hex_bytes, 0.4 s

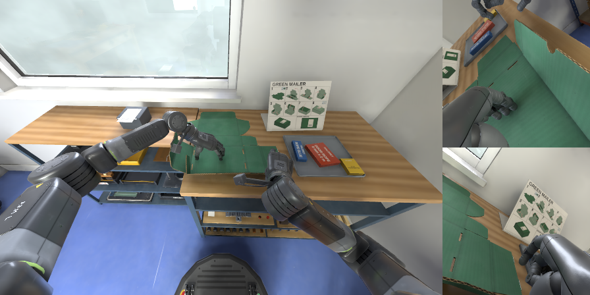R 172 443 307, 12 91 39, 27 -41 87, 37, tips 15 11 112, 15 82 113, 6 43 75, -10 41 66, -21 39 60. L -53 504 407, 1 100 6, -100 1 0, 89, tips 16 5 125, 20 -99 126, 4 -99 125, -12 -99 122, -28 -99 105. Base. Head 0 42. Camera 520, 0 73 68, 100 0 0

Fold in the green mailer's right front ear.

82C877AA98018407609DF8008008008008008008008008008008008008008008008047F58068008008003A88087F2801801818806800812800800800800800800800800800800800800
